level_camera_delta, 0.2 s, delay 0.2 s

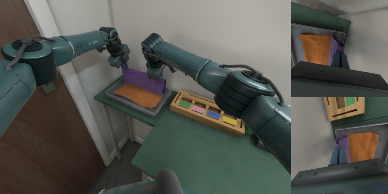R 72 359 532, 23 90 37, -41 44 -80, 3. L -105 361 632, 20 91 37, 47 -42 77, 3. Base. Head 8 42. Camera 479, 0 67 74, 100 0 0

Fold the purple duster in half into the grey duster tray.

R490513484500500500499 L490513484500500500502 B500500500 E499500
